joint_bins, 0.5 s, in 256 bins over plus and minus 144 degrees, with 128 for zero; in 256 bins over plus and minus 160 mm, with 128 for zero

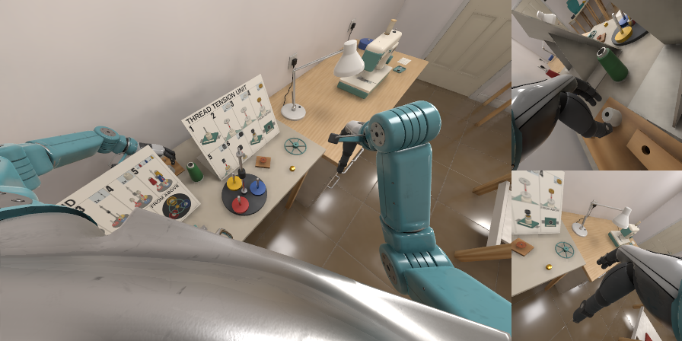R joints 32 9 -28 120 5 -110 30, 456 -123 1143, 0 0 -100, 100 0 0, 96, tips 15 -12 123, 21 106 124, 4 106 125. L joints 27 69 -58 57 137 -46 -94, 373 527 919, 1 0 -100, -71 70 0, 50, tips 15 -14 124, 24 -79 126, 6 -80 125. Torso joints 488. Base. Head 17 58. Camera 89 21 1531, 51 16 -84, 30 -95 0

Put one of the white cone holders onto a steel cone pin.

128 128 128 128 128 128 128 255 128 128 128 128 128 128 128 128 128 129 126 126 125 129 128 126 105 128 122 128 128 132 128 128 132 128 128 128 128 128 128 128
